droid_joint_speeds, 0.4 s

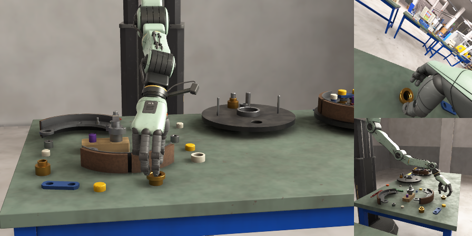R joints -8 44 39 -14 -48 24, 843 84 876, 0 0 -100, 99 -17 0, 62, tips 19 16 149, 31 97 150, 8 96 150, -14 48 80. Torso joints 734. Base. Camera 2167 188 1349, -97 -4 -26, -4 100 0

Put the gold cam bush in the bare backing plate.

[0.00, 0.01, -0.10, -0.02, 0.09, 0.04, 0.47, 0.000, 0.000, 0.000, 0.000, 0.000, 0.000, 0.000, 0.000, 0.000, 0.000, 0.000, 0.000, 0.000, 0.000, 0.000, 0.000]
